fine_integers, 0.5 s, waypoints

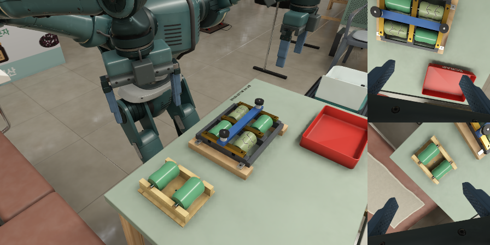R 348 -370 312, 3 8 -100, 46 89 8, 110. L 455 67 305, 0 0 -100, 0 100 0, 110. Base. Camera 672 -632 600, -52 59 -62, 75 66 -1
34773,-37046,31201,7382,30359,1285,11000,45494,6710,30461,2,-31410,28,11000,0,0,0

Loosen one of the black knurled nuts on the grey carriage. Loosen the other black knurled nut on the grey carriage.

32788,-38475,26771,13093,29129,3079,11000,45487,6700,30476,3,-31415,14,11000,-16,0,0
